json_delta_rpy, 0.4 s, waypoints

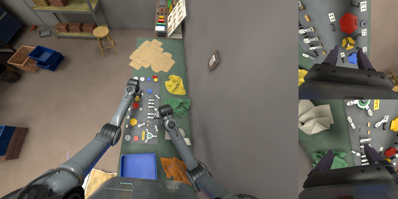R 369 -81 152, 0 0 -100, 0 100 0, 94. L 569 139 94, 0 1 -100, 36 93 0, 57. Base. Camera 216 4 926, 36 2 -93, 7 -100 0

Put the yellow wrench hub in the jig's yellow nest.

{"right": {"position": {"x": 0.4, "y": 0.4, "z": 0.3}}, "left": {"position": {"x": -0.7, "y": 1.1, "z": -61.4}, "rotation": {"roll": -0.5, "pitch": -0.1, "yaw": -0.8}}}
